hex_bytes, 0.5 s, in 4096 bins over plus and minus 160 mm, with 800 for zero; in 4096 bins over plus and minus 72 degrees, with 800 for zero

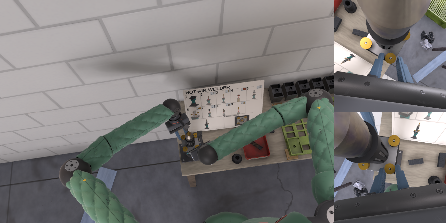R -6 1410 367, -20 91 38, 89 0 46, 23. L -81 1410 434, 19 91 -37, -89 0 -45, 29. Camera 1621, -11 92 37, 99 11 0

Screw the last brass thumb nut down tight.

7ED83B73E8008007FFA667DD8437328048027F9B4D
